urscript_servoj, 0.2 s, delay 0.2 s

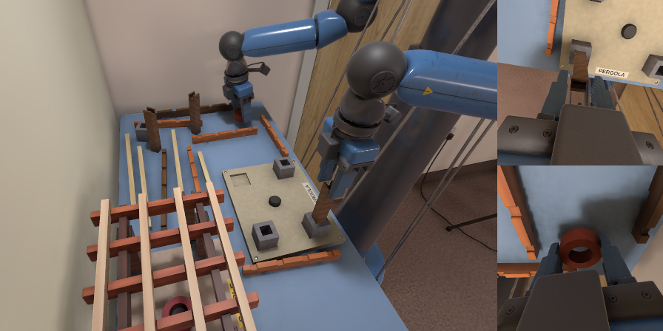R joints 16 -17 94 -6 -87 -29, 260 -291 796, -19 -5 -98, 24 -97 0, 52. L joints -20 -33 127 0 -95 20, 225 161 921, 0 0 -100, 0 -100 0, 34. Torso joints 816. Base. Camera 515 464 1299, -27 -69 -68, -95 30 8
servoj([0.2830, -0.2945, 1.6390, -0.0988, -1.5165, -0.5080]) # right
rq_move(114) # right
servoj([-0.3536, -0.5705, 2.2231, 0.0020, -1.6542, 0.3522]) # left
rq_move(163) # left
set_torso([0.816])
set_base([0.000, 0.000, 0.0000])

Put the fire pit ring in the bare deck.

servoj([-0.0338, -0.3368, 1.8225, -0.0375, -1.6799, -0.1642]) # right
rq_move(137) # right
servoj([-0.3218, -0.3816, 2.2727, 0.0021, -1.8920, 0.2047]) # left
rq_move(147) # left
set_base([0.000, 0.000, -0.0001])
